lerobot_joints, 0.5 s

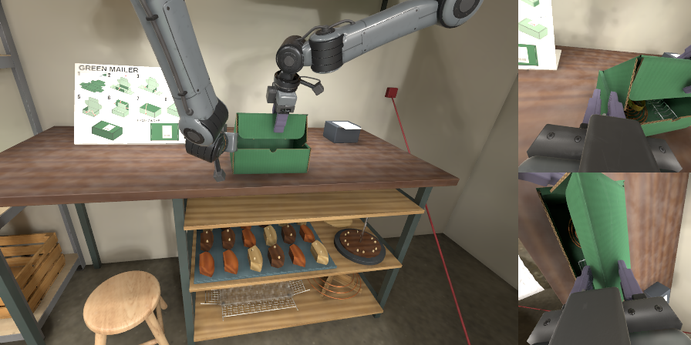R joints 16 15 -93 87 29 -70 -25, 280 21 150, 42 0 -91, 91 -1 42, 47. L joints -23 12 -30 58 21 41 17, 271 173 98, 93 -27 -26, -28 -96 1, 16. Torso joints 768. Base. Camera -452 206 336, 89 -17 -43, -16 -99 6
{"right_j1.pos": 16.0, "right_j2.pos": 15.0, "right_j3.pos": -92.5, "right_j4.pos": 86.6, "right_j5.pos": 29.1, "right_j6.pos": -69.6, "right_j7.pos": -24.6, "right_grip.pos": 50, "left_j1.pos": -23.2, "left_j2.pos": 11.9, "left_j3.pos": -30.3, "left_j4.pos": 57.7, "left_j5.pos": 21.4, "left_j6.pos": 41.0, "left_j7.pos": 17.0, "left_grip.pos": 17, "t1.pos": 768.0, "forward.pos": 0.0, "left.pos": 0.0, "turn_left.pos": 0.0}

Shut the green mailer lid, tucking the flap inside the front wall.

{"right_j1.pos": 20.5, "right_j2.pos": 9.0, "right_j3.pos": -112.5, "right_j4.pos": 74.7, "right_j5.pos": 47.3, "right_j6.pos": -65.5, "right_j7.pos": -20.6, "right_grip.pos": 49, "left_j1.pos": -23.0, "left_j2.pos": 11.7, "left_j3.pos": -30.4, "left_j4.pos": 57.4, "left_j5.pos": 21.4, "left_j6.pos": 40.2, "left_j7.pos": 16.6, "left_grip.pos": 18, "t1.pos": 767.4, "forward.pos": 0.0, "left.pos": 0.1, "turn_left.pos": 0.0}
